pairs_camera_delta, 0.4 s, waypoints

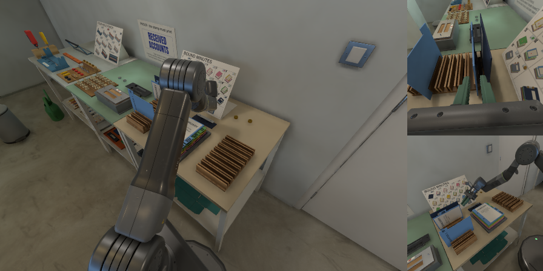R -129 -218 972, -68 -3 73, 63 -52 57, 18. Base. Head -44 45. Camera 1462, 0 -70 -71

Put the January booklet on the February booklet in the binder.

position x=-40 y=-1 z=+41 rotation rx=+0.3 ry=-0.2 rz=-0.2
